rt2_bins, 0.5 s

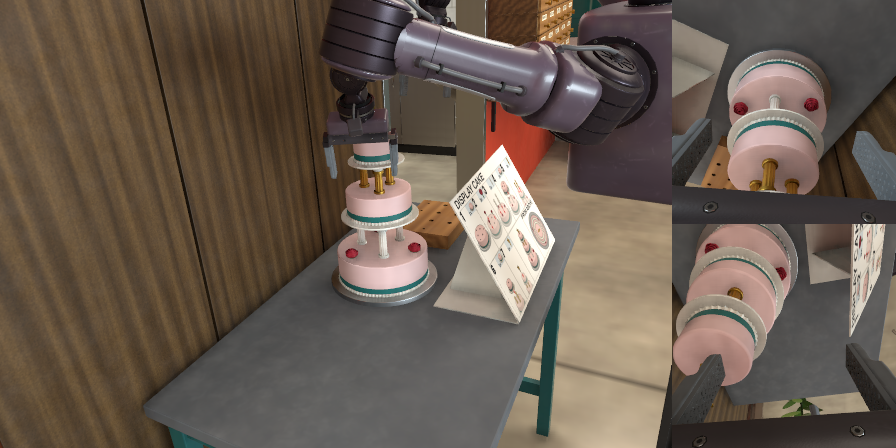R 502 -92 463, -2 26 -97, -100 -8 -1, 94. L 499 154 358, 13 -23 -97, 86 50 0, 110. Base. Camera -124 955 696, 61 -68 -40, -77 -63 -10

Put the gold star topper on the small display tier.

0 75 84 84 129 128 113 0 128 128 128 128 128 128 1 128 128 128
